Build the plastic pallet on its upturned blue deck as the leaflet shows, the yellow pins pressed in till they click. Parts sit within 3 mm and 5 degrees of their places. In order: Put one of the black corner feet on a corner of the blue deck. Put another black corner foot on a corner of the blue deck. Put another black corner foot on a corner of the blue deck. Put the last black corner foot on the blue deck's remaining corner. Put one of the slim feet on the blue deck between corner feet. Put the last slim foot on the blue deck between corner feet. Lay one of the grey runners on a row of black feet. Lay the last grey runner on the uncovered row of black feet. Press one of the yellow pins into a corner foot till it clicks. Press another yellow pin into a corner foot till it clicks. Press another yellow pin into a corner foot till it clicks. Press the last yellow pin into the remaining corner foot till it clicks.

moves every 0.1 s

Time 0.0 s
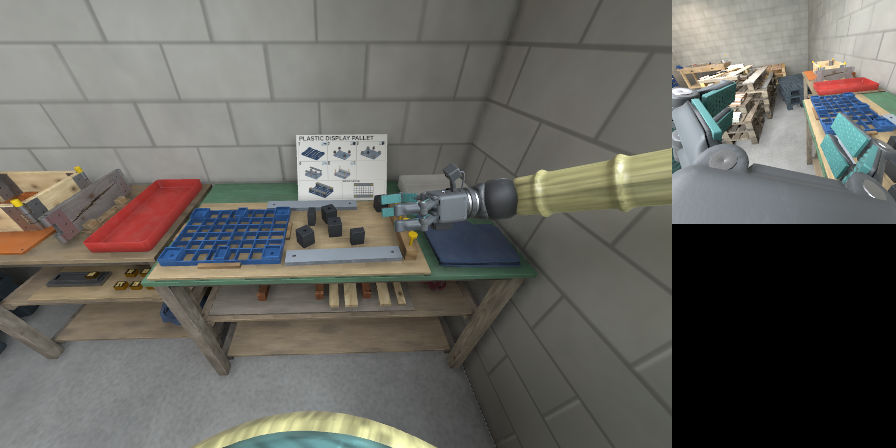C538 R525572353401509494498540591112e639500272 E521538

hold
B498500505
B493500517
B486500533
R497499500 B479499547
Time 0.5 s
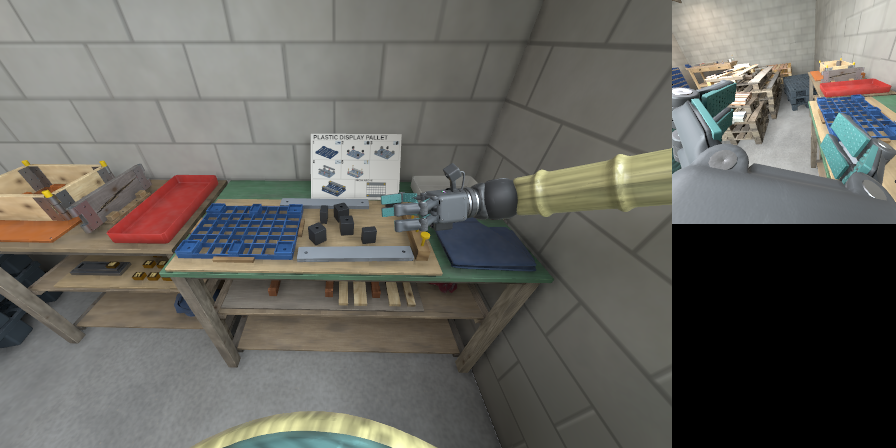C538 R525572353401509494498540591112e640500270 E521538

B475499559
R497500500 B472498566
B470498568
B470498567
B474498560
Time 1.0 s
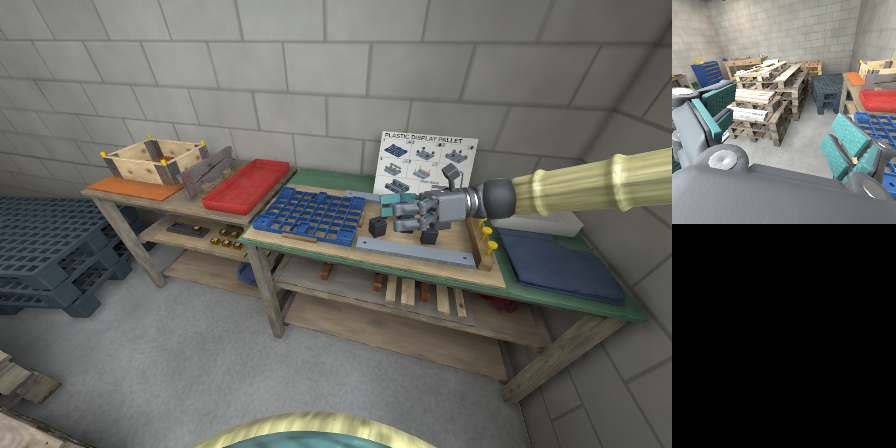C538 R525572353401510494498540591112e641500271 E521538

B478499550
B484499535
R502500499 B490500521
B498500510
R502500500 B507500512
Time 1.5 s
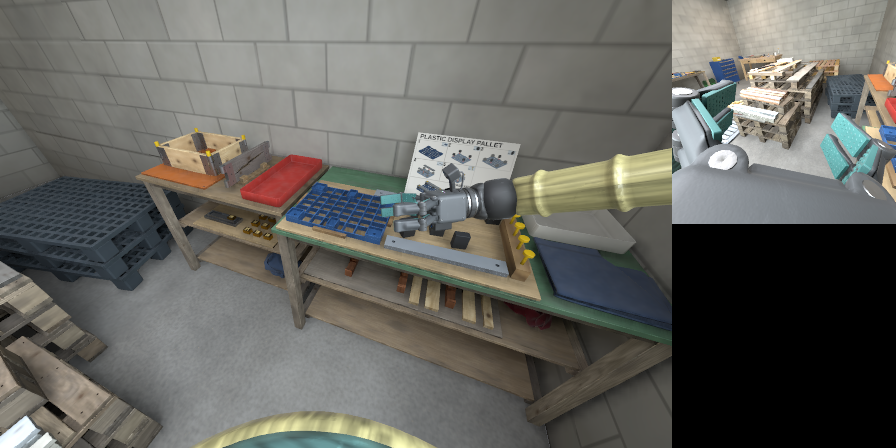C538 R525572353401509494499540592112e639500272 E521538

B515500525
B522501539
R497501502 B528501551
B534502560
B538502568
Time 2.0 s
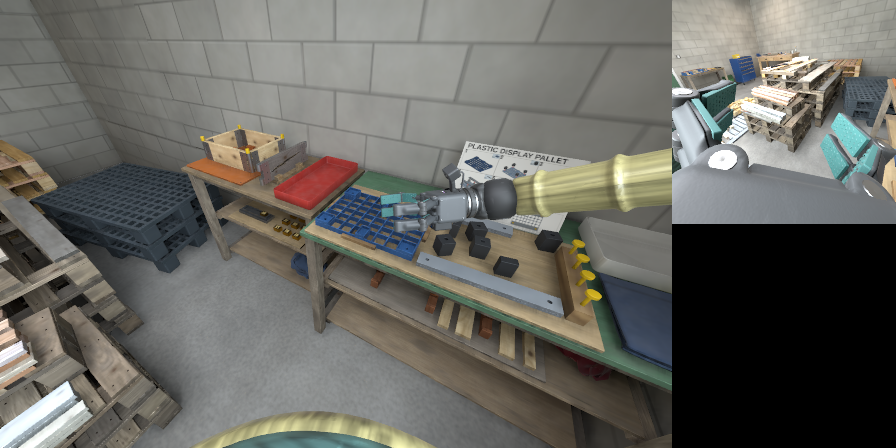C538 R525572353401509494498540592112e639500267 E521538

B541503573
R498501502 B542503574
B541503571
B539502567
R500499499 B534502559
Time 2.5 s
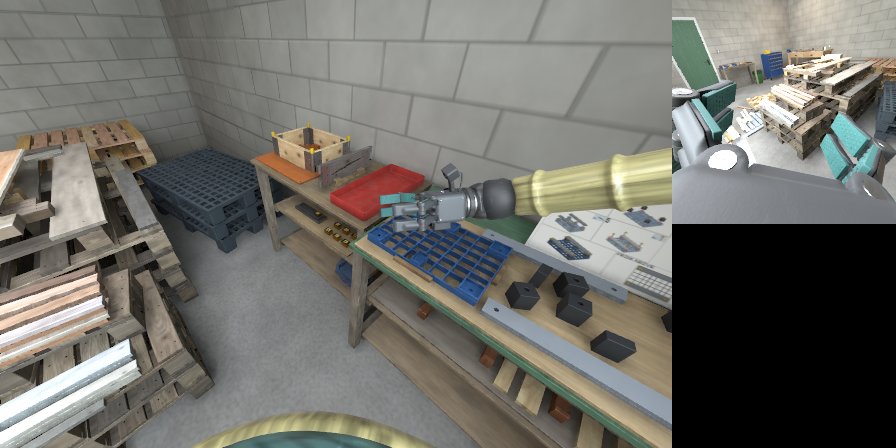C539 R525572353401509494498540591112e639500267 E521538

B529502552
B522501540
B515501526
R501499498 B507500512
R502499497
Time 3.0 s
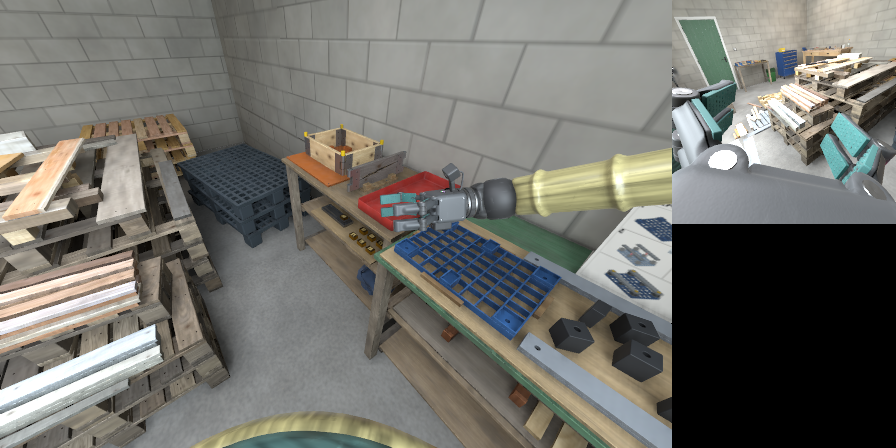C539 R525572353401509494498541591112e638500272 E521538

hold
hold
hold
E495500
E476498
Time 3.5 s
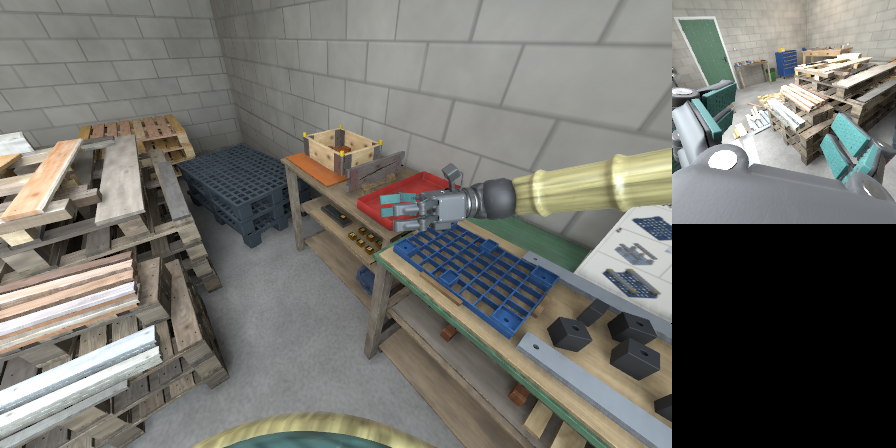C538 R524572353401509493497540591112e638500274 E521538

E445496
E410494
E383493
E368492
E369492
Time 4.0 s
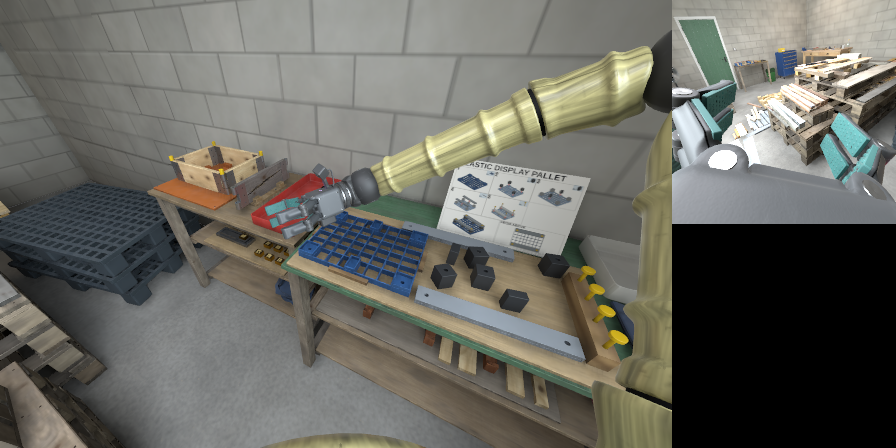C537 R457573348418509444452540578112e596501338 E490536

E385493
E415495
E450497
hold
hold
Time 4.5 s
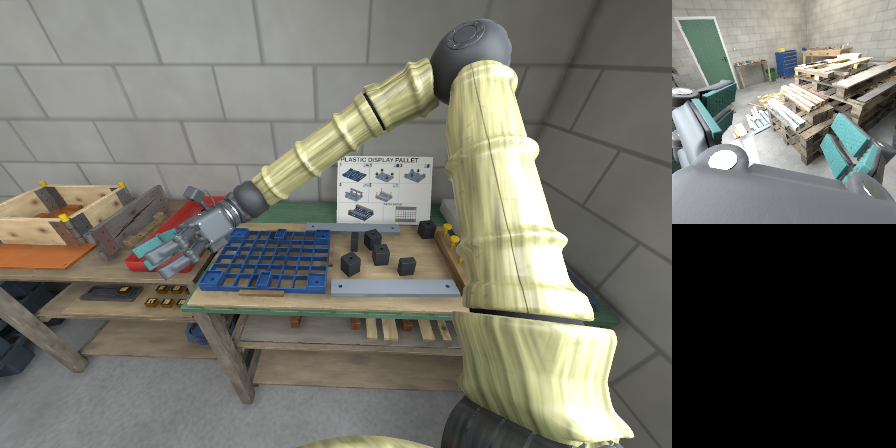C535 R417573325444509418427540555112e550502365 E469535

hold
hold
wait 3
R499500501500501500500
R499500504501502500500
R498500507501504500500
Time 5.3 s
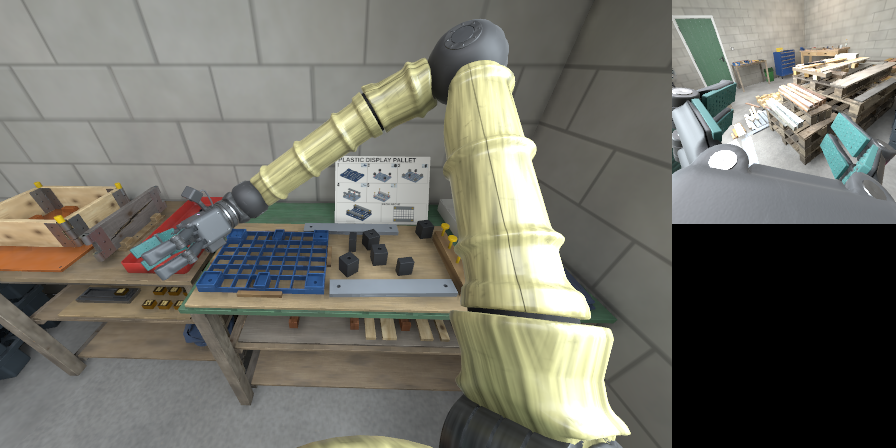C535 R416573326442510419428540557112e550502366 E469535

R496501511502507501500
R495502515502509501500e513505502
R495502519503510500500e516506503
R496502524503512500500
R496502528503514500500
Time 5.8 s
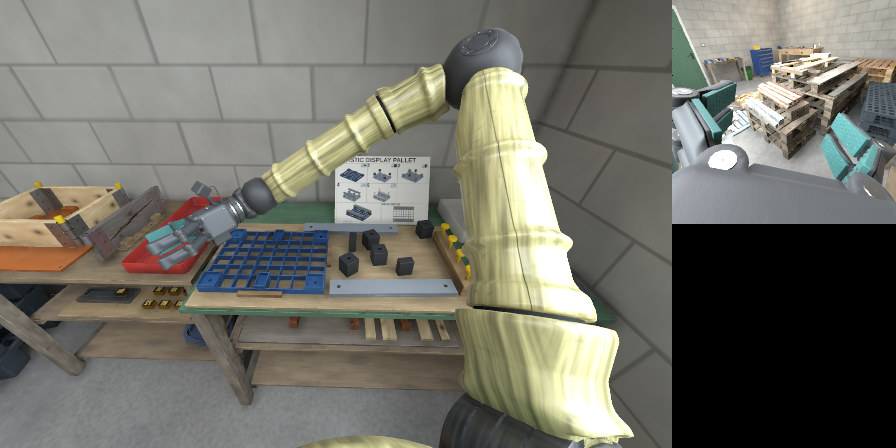C535 R414574335430513430438537569112e557504367 E469535

R497504532504516499500e523507501
R499505536505518498500e526508501
R502506540505519498500e528509500
R505507543504520497500e529510500
R509509546504521495500e531512500
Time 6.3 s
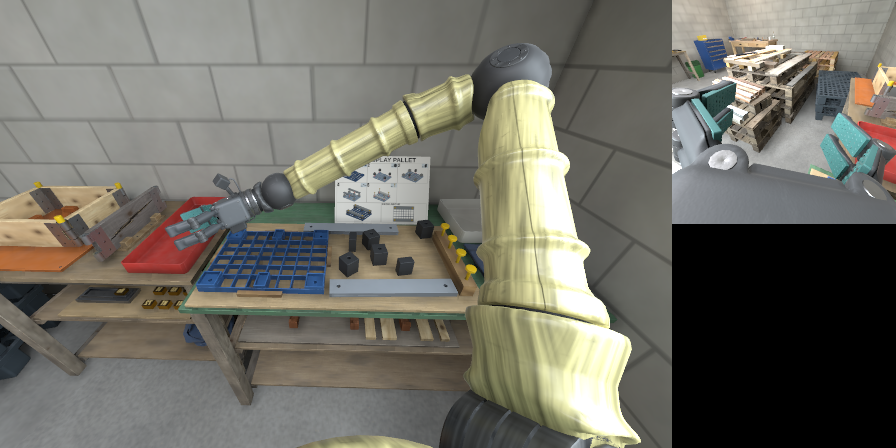C535 R415578358410521461469532589112e570509367 E469535

R514511549504522494500e533513499
R519513549504522493500
R524516550504522492500
R529518549503522491500
R534521547502522489500
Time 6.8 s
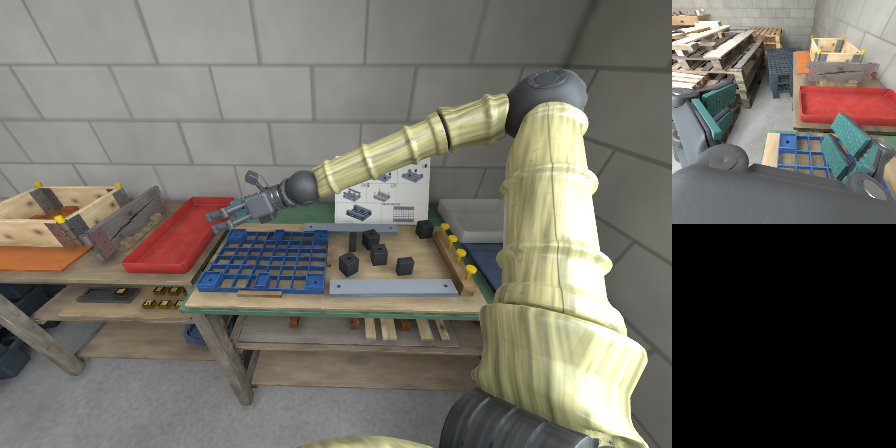C535 R427587384407536500511527596112e588517366 E469535

R539523544501521488500e533518495
R543524539500520487500e533519494
R547526535499519486500e532520493
R550528530498518485500e531521493
R552528524497517485500e529521492
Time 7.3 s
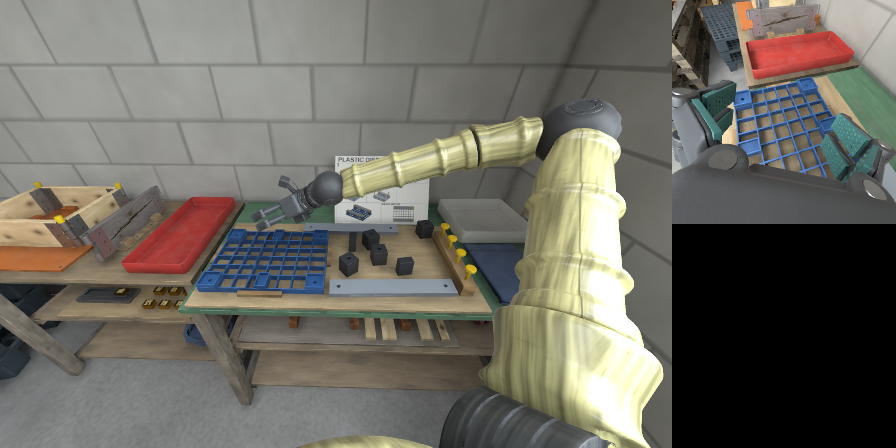C535 R452601403424558529549521585112e605527363 E469535

R553528518496516484500e528520492
R553527513495514484500e525521492
R552527508494512484500e524519491
R550526503494510485500e521518491
R547524499494509486500e518518492
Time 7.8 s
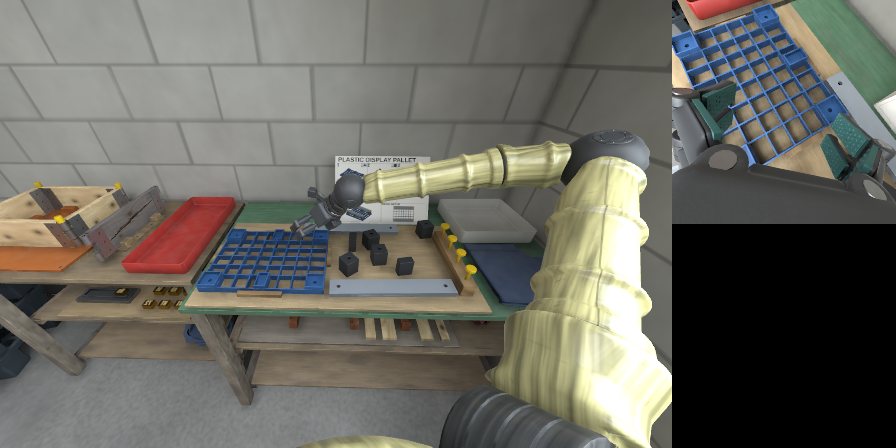C535 R480616408450578537571512570112e620539358 E469535

R544521495493508486500e517516492
R541519493493507487500e516515492
R537517492493506488500e514513493
R532514491494505489500e512511494
R528512491494504491500e508511495
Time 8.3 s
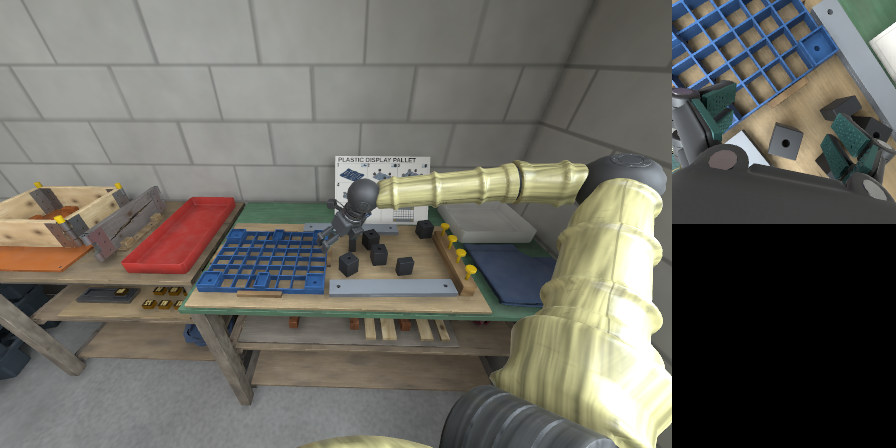C535 R500625404472591531580504561112e629548353 E469535

R523510491495503492500e507509496
R519508492496502493500
R514505493497501495500
R510503495497501497500
R505501497498501498500
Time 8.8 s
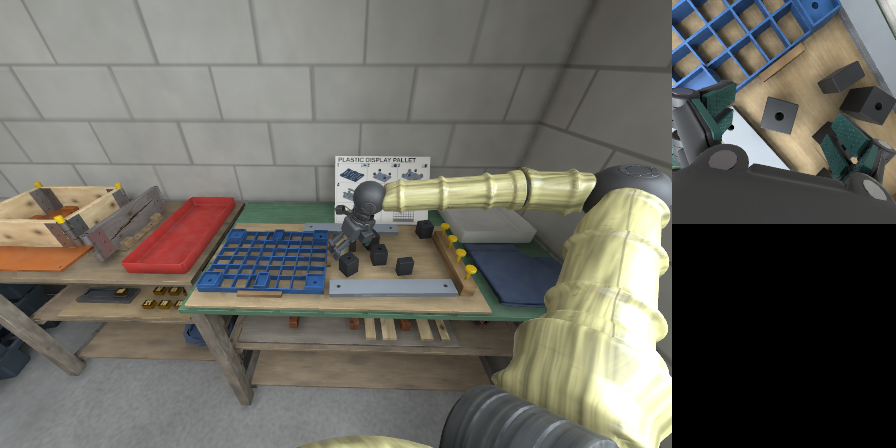C535 R509628401481595526581501558112e633552351 E469535

hold
R500500500
hold
hold
R500510497500500500462
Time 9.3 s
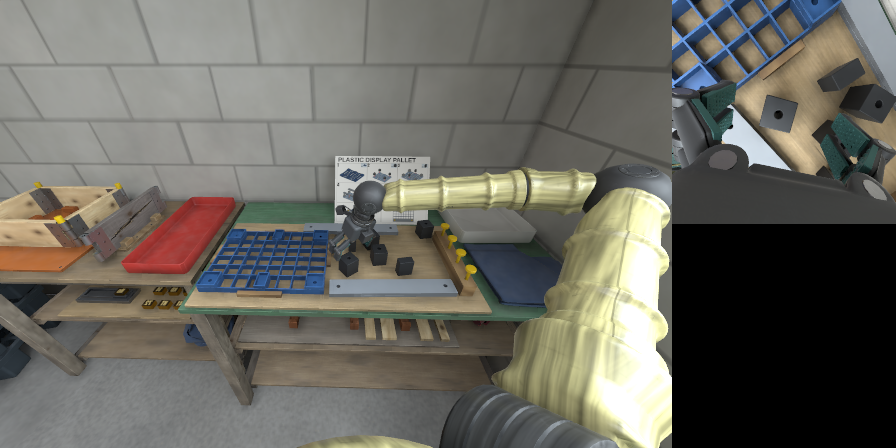C535 R509629401481595526582500558112e633552351 E469535

R500520494
R501525495
R501525498
R499522499
R499517500
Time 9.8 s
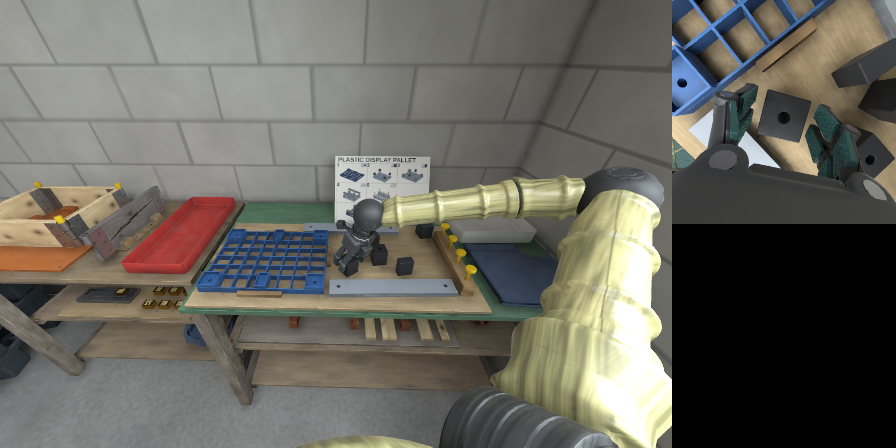C535 R510642399482595525582500558074e632554353 E469535

R500510500
hold
hold
R499499499500500499467
hold
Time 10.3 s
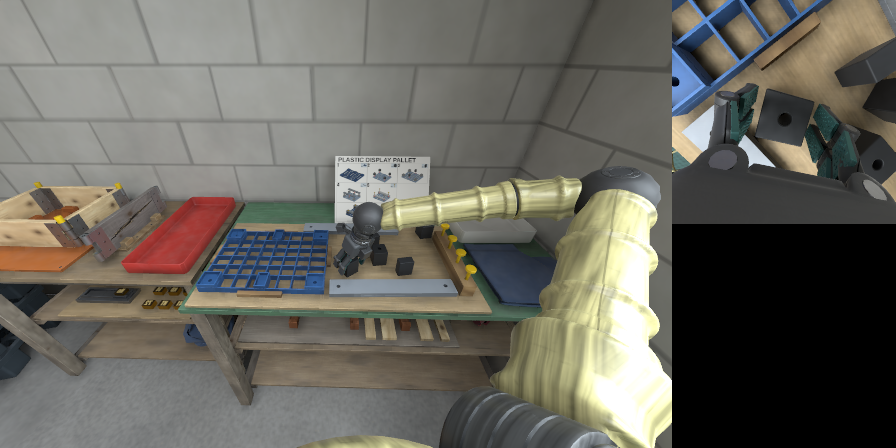C535 R510643399482595525582500558066e631554353 E469535

hold
hold
hold
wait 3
R498485498
R495472496500503500500
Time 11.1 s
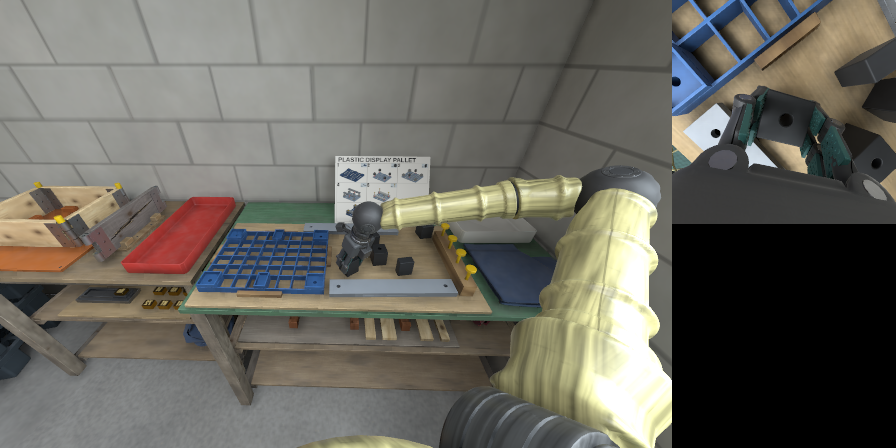C535 R510641399482595525582500558049e631554353 E469535

R485469490500510500500e489484506
R475475484500516500500e476472514
R470482481500518500500e466466518
R469487480500519500500e460466520
R470491480500519500500
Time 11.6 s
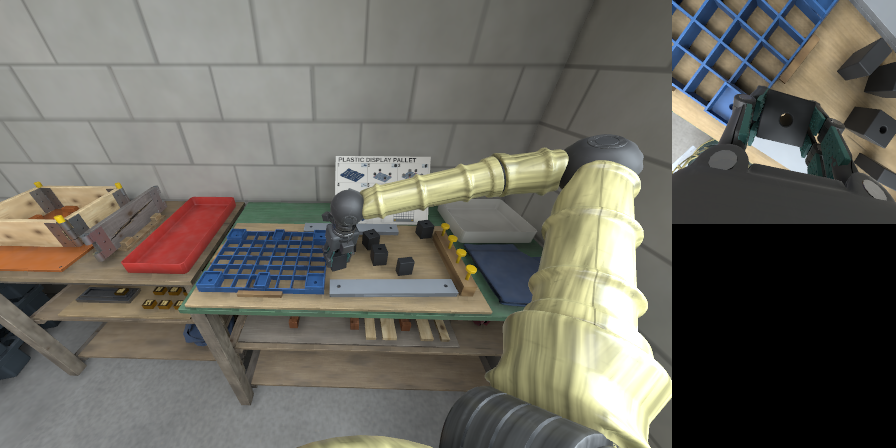C535 R499630392489595529593500537049e618540360 E469535

R470491481500519501500
R470493480500519501500
R472497480500519500500
R478508485500514500500
R487517492499509500500
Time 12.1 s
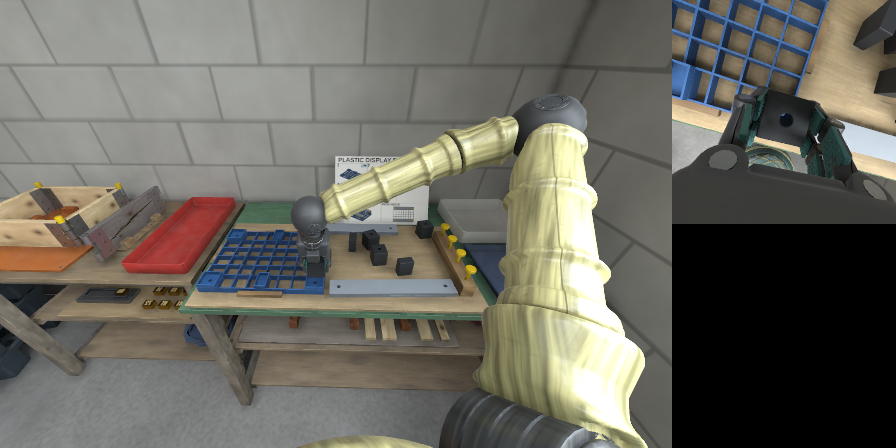C535 R484627382500595532600499502049e593526369 E469535

R495514496499504501500
R499505499500501501500
hold
hold
hold
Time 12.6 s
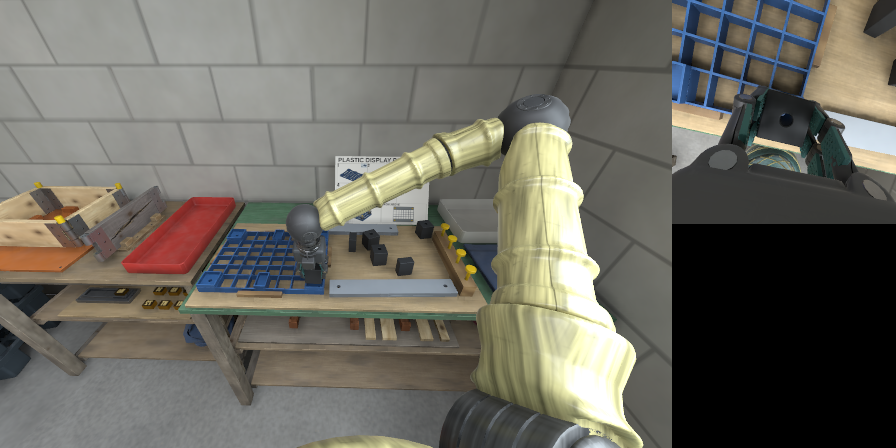C535 R482632381501595531600500496049e590527371 E469535

hold
R500504500
R501508500499500499500
R501510500
R500509500
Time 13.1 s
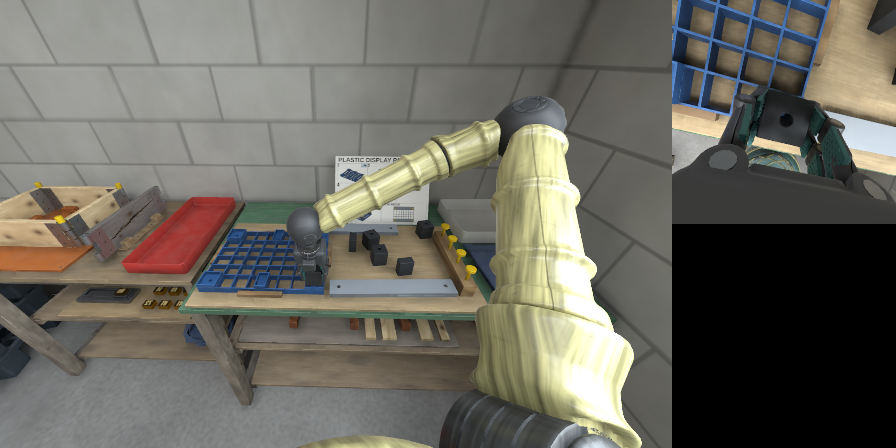C535 R482635381502595530600499496049e589528371 E469535

R499509500
R499508500
hold
hold
hold
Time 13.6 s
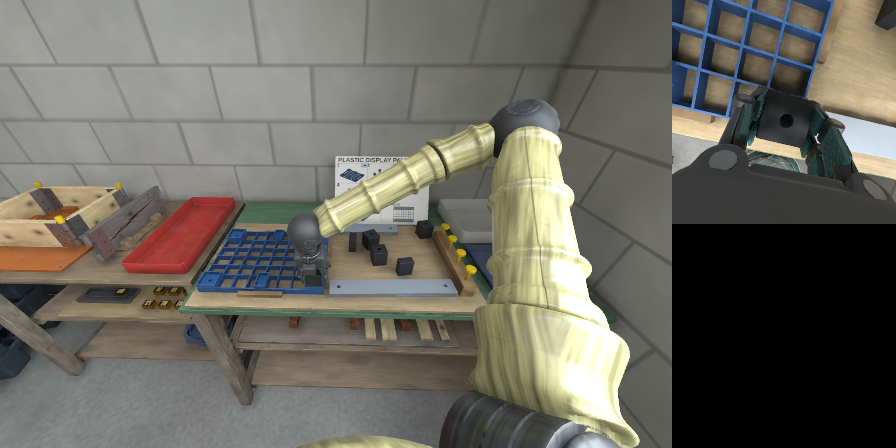C535 R482638381502595530600499497049e588529372 E469535

R500500499500500500515
hold
hold
hold
R500498500
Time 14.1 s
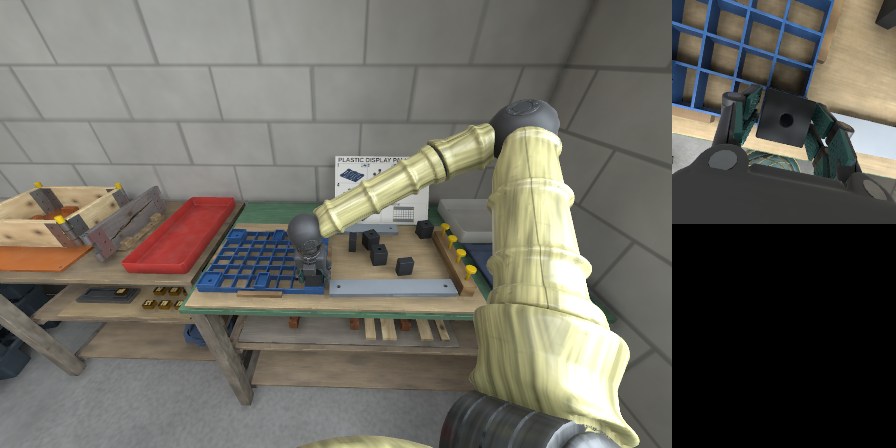C535 R482638381502595530600499497064e588529372 E469535

R500488500
R500475500
R502462500e515490488
R506457503500499500509e522491485
R521468511e534502484
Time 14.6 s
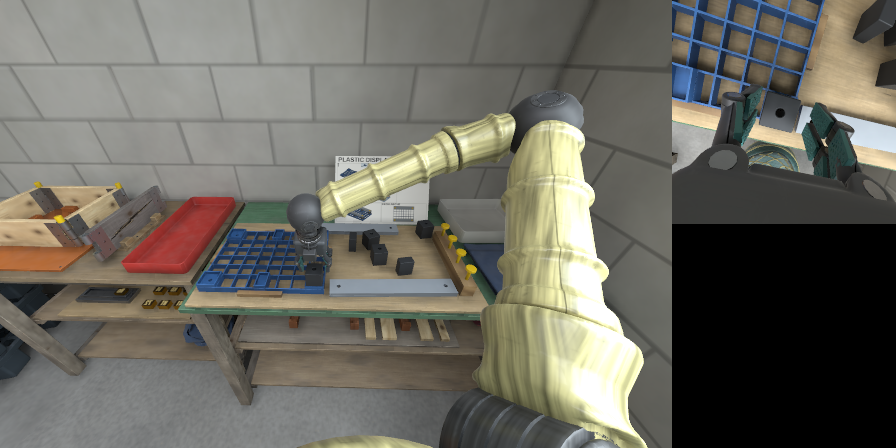C535 R483624382501595531600500497067e595525368 E469535

R535484519501499500500
R543499523501498500500
R545507524
R544509523501498499500
R544510523501498499500
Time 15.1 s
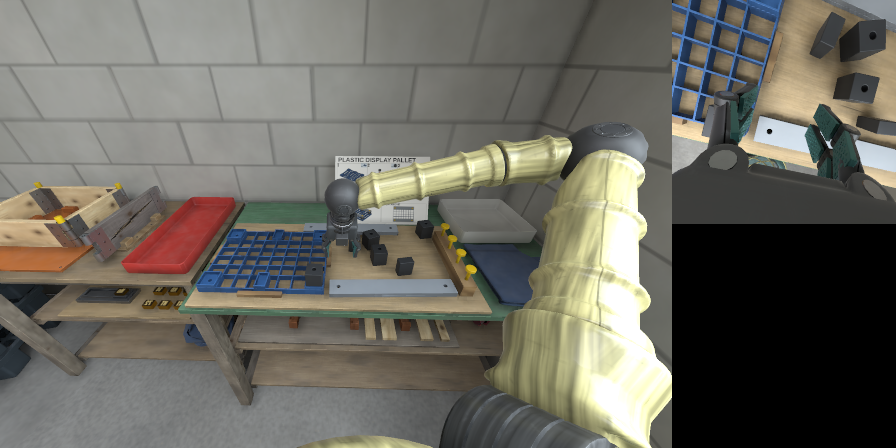C535 R505622393500595531600500501073e620538357 E469535

R544510524
R545510524501499499500
R544510523501498499500
R543510522501498499500
R538509520
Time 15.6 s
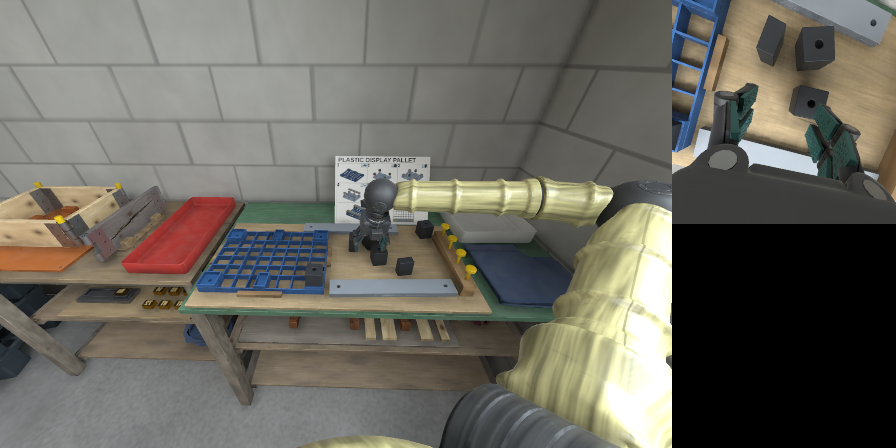C535 R528627406499595532600500504073e641561345 E469535

R529506516501499500500
R518503510
R509501504501500499500
R503500501
R500500500
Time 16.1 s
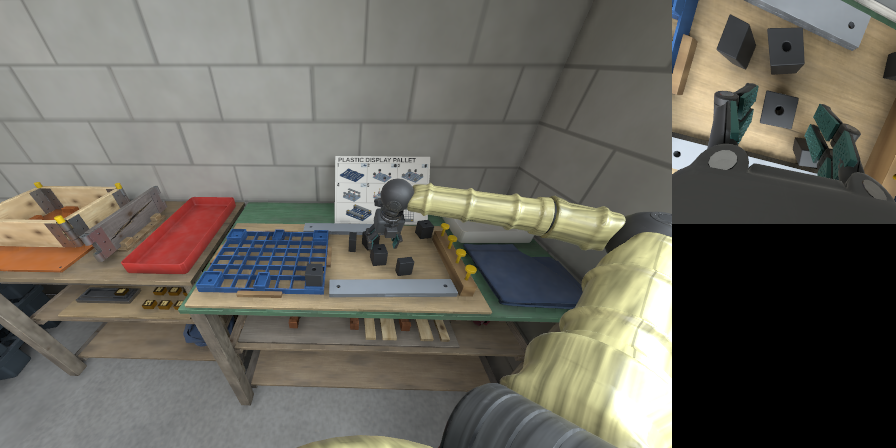C535 R538630411498594533600500505073e647571339 E469535

hold
hold
R497509501500498500500
R495518502500496501500
R496523501
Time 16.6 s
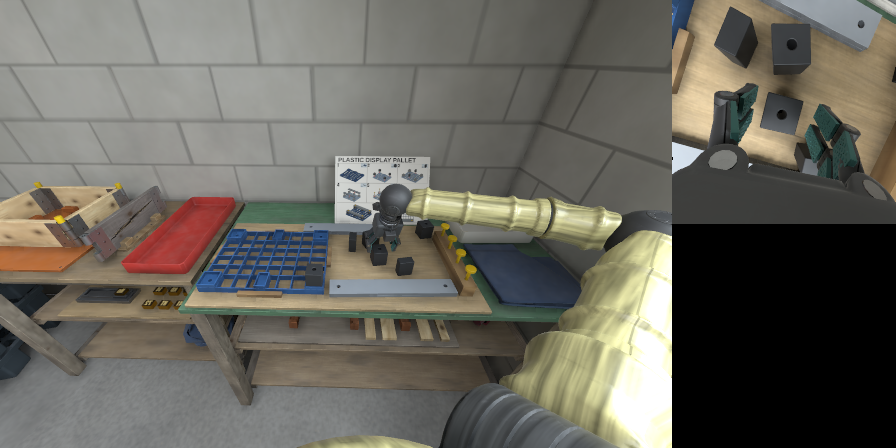C535 R537635412497594533600500509073e646570340 E469535

R499523500501498500500
R500520499501499500500
R499515499
R499509499
hold
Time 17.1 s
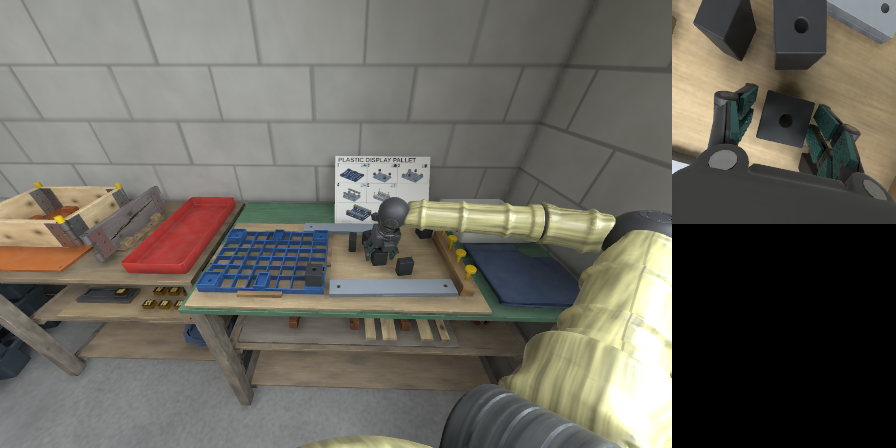C535 R537643412497594533600500510073e646571341 E469535

hold
R500498500500500500467
hold
R499500500
hold
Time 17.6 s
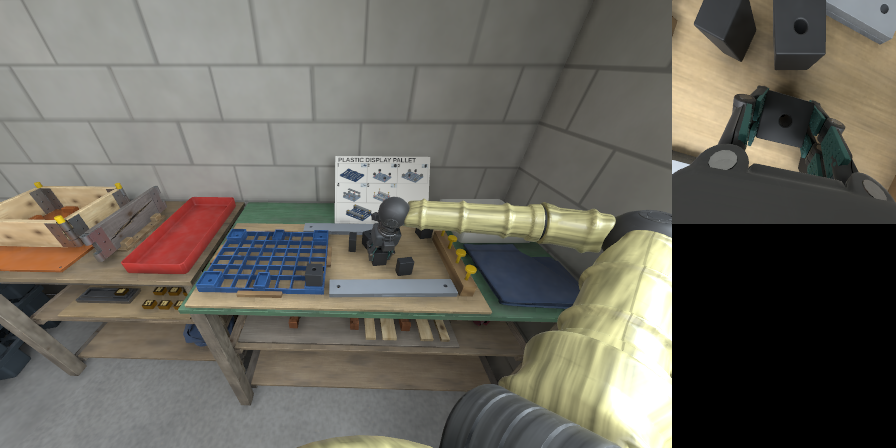C535 R536643412497594533600500510049e646571341 E469535

hold
hold
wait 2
R498487499
R493474498
R477472495500501500500
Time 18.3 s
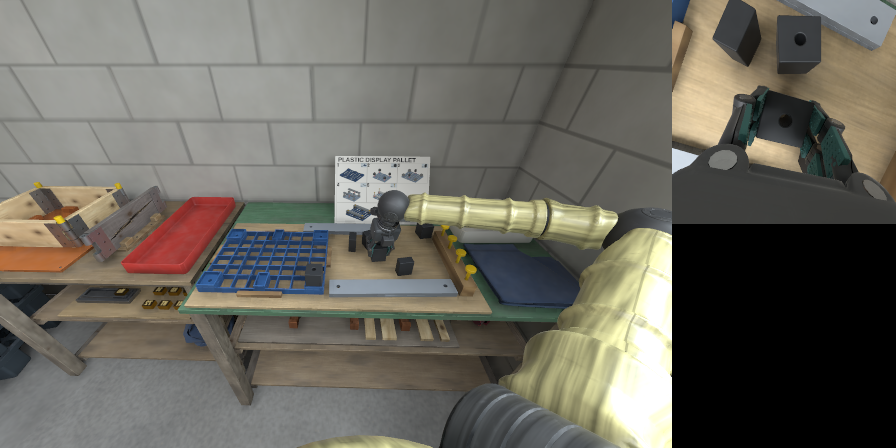C535 R534636411496594533600501509049e645570341 E469535

R460479491e471454526
R448486490500501499500e460448533
R445492489500501500500
R444494488
R446495488500501501500
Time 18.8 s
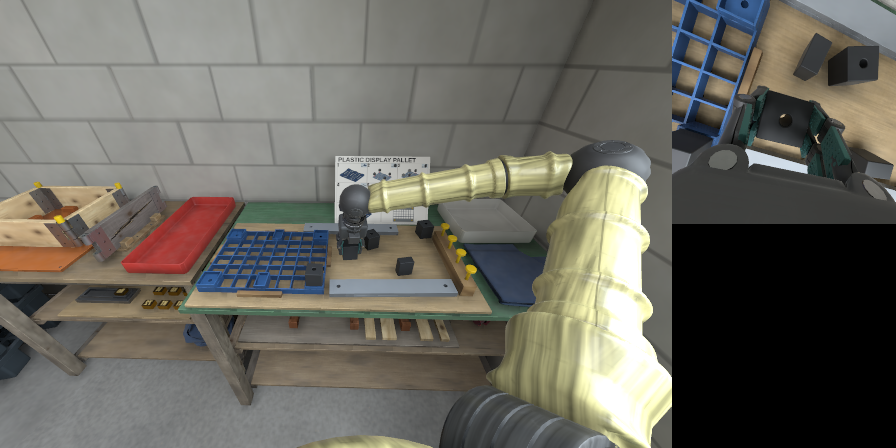C535 R510631406498594534600499507049e623544357 E469535

R447497489
R448497491500501501500
R446496489500502500500
R446494488
R446495489500501501500e447485517
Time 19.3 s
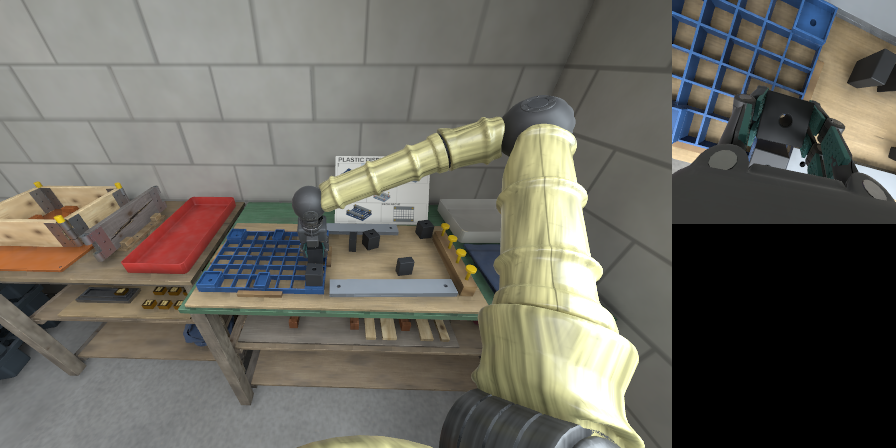C535 R479629400499594534600499504049e592527370 E469535

R447496490
R448496489500501501500
R447495489
R446495488500501500500
R446496489500502500500
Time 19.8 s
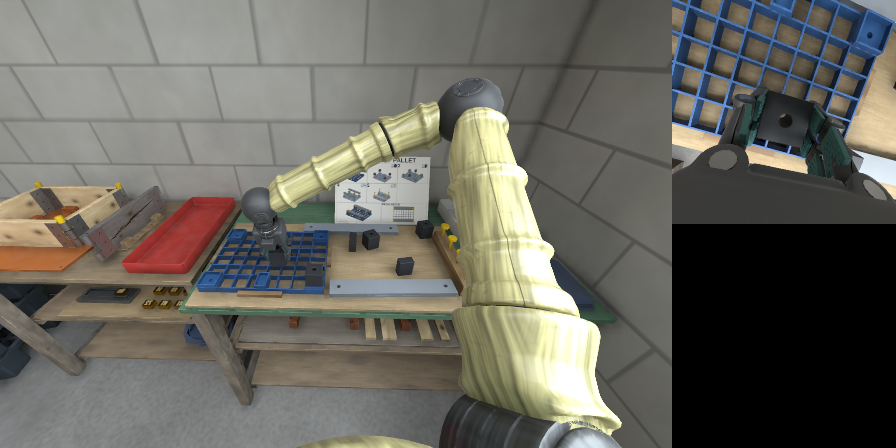C535 R450627394500594534600499502049e561521376 E469535

R447496489
R447496489500501501500e450500502
R447495489500501501500
R447496489500501501500
R447495489500501501500
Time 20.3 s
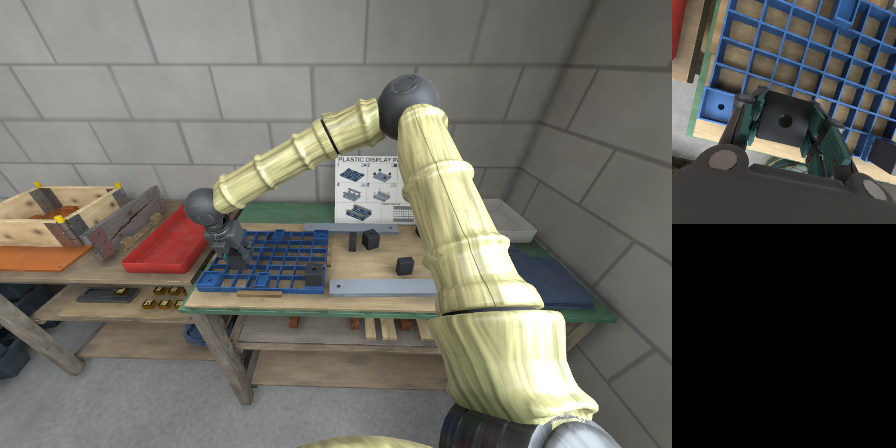C535 R421625389501594533600500499049e532519376 E469535

R448496489
R449498489500501500500
R451503490
R466513493501501501500
R482520496
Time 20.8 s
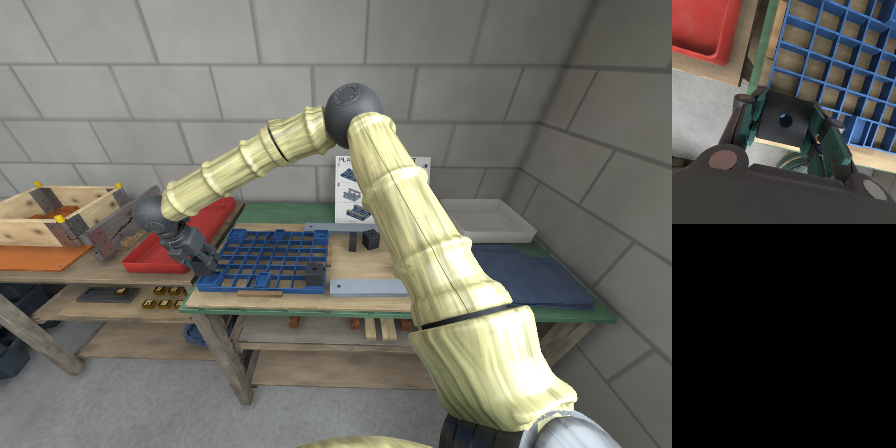C535 R399627384502594533600499497049e507522373 E469535

R495515499500500501500
hold
hold
R500499499
R500501500
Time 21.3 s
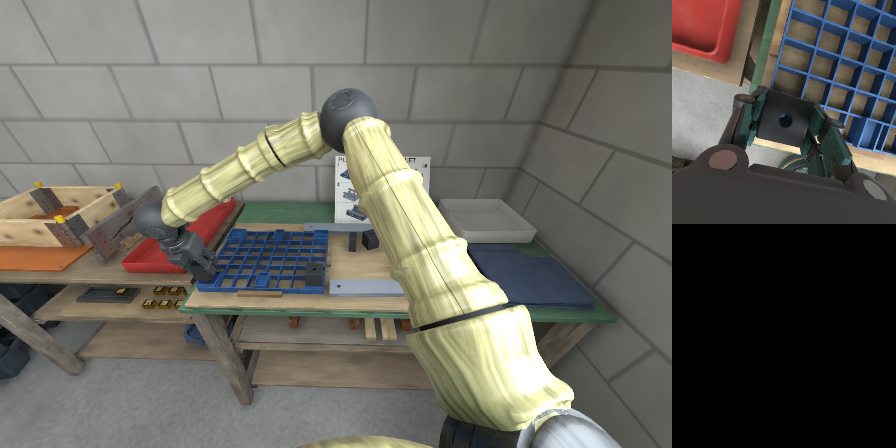C535 R397631384501594533600500497049e505524373 E469535

R501505500
R502509500
R502510500
R501510500
R500509499
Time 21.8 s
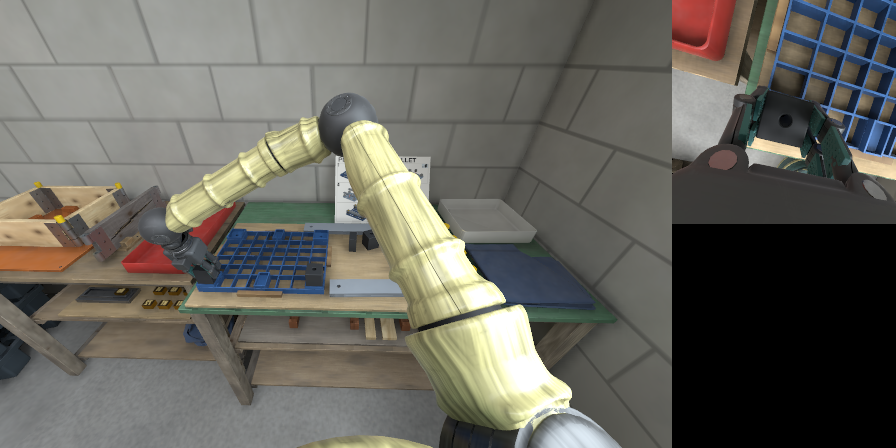C535 R398636384501594533600500497049e504526373 E469535

R500508499
R500505500
hold
hold
R500502500500500500515
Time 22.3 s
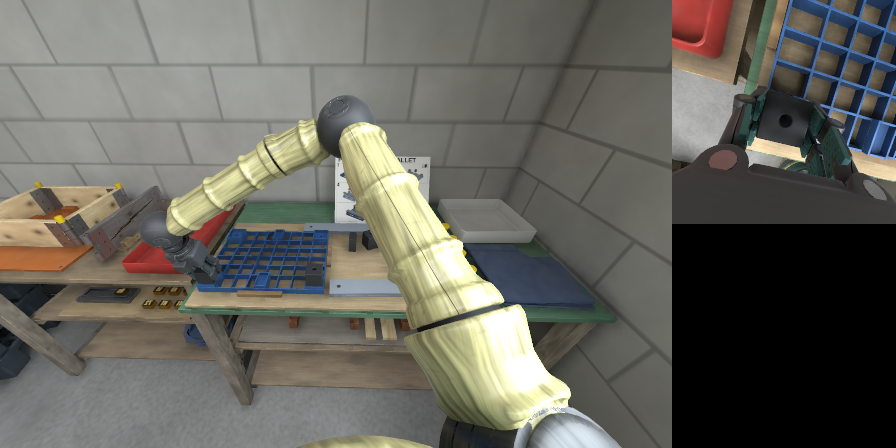C535 R397638384501594534600500497049e503527374 E469535

hold
R500501500
hold
R500491499
R500479499
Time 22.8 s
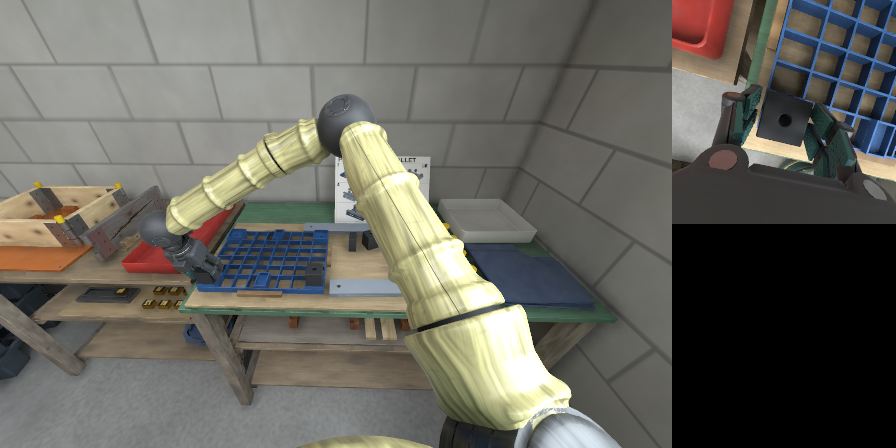C535 R397637384501594534600500497064e504527373 E469535

R503465501500501500500e513485498
R507454502500502500500e519480497
R520459507500505500509
R536476513500509500500
R548493518500511500500
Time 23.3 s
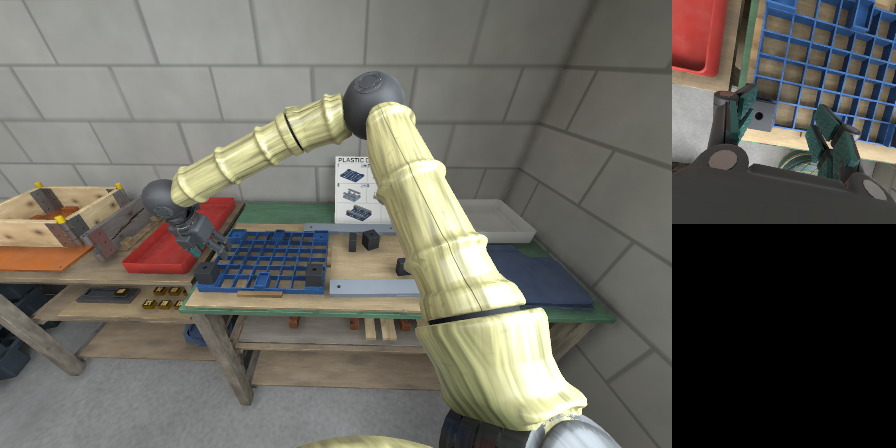C535 R409619388504594534599500487073e516518373 E469535

R552502520500512499500
R552504520500513499500
R551505519500513499500
R552505519500513499500
R553505519500513499500
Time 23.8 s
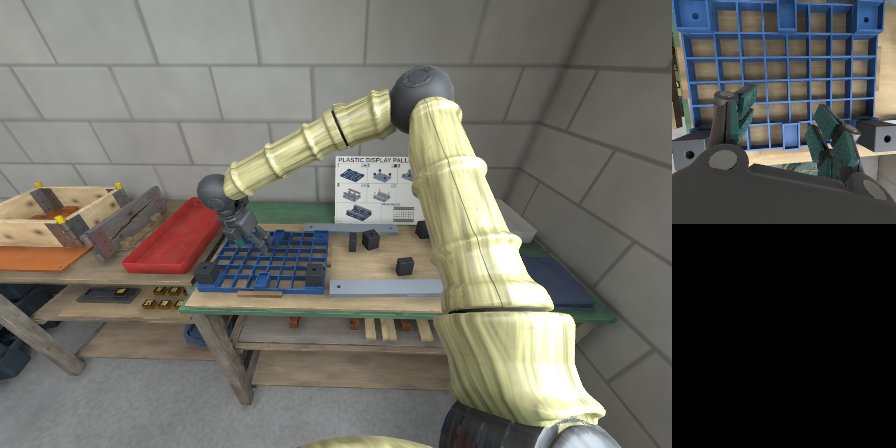C535 R437621399512594532593500464073e537516375 E469535

R552505519500512499500e541504502
R551504519500512499500e541506501
R552504520501513499500
R552505519501513499500
R551505518500513500500
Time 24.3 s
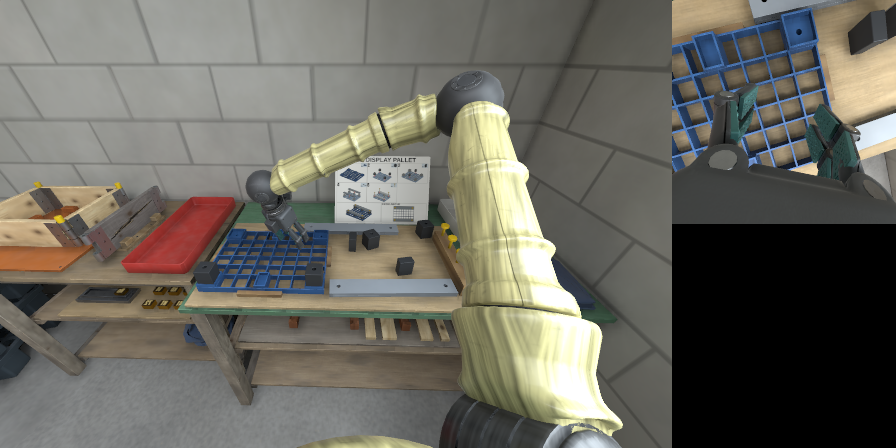C535 R466623409520594529583500444073e560518375 E469535

R551504519500513500500
R552504520500513499500
R552504519500512499500e538510495
R552504519500512499500e538513495
R552505519501513499500
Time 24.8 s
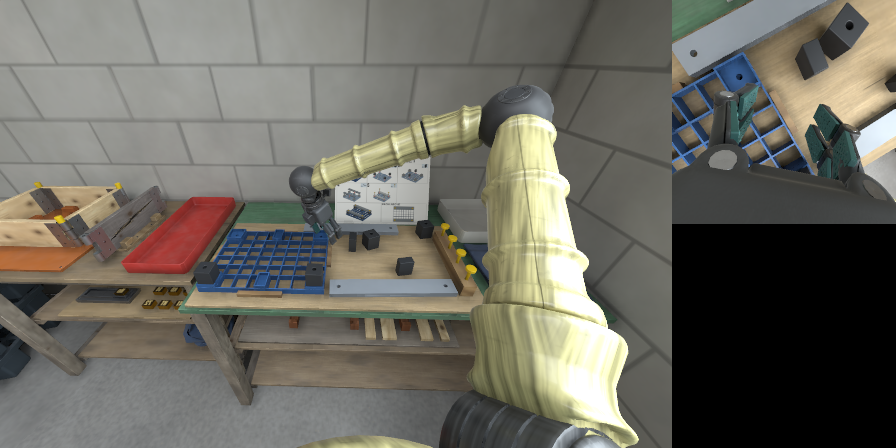C535 R494626420526594523567500426073e582523372 E469535

R552505519501513499500
R551504519500513499500
R551504518500513499500
R551504519501512499500
R546503517501511499500
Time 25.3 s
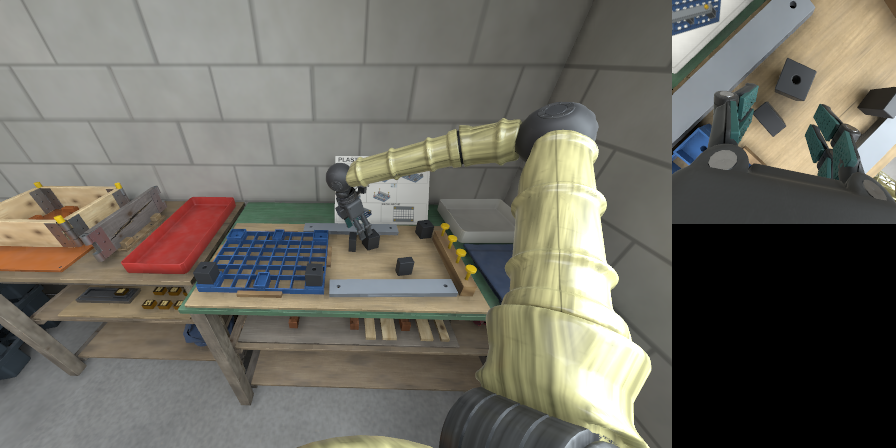C535 R522629430531593517548500412073e600529367 E469535

R536502513500509499500
R523501508500506499500
R512501504
R507500502501502500500
R506499502
